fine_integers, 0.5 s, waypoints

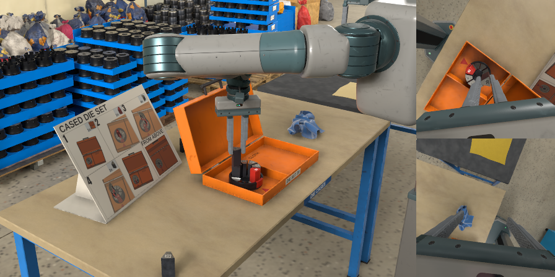R 469 -500 1159, 0 0 -100, -94 -35 0, 128. L 432 233 929, 0 0 -100, 58 81 0, 27. Base. Camera -526 1278 1589, 66 -63 -40, -69 -72 0
46934,-49952,115904,25773,-17957,32,12800,43220,23257,92936,-9576,-29897,33,2685,0,0,0

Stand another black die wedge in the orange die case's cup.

46915,-49929,115924,25778,-17959,29,12800,43147,23269,90307,-9579,-29900,33,0,0,0,0
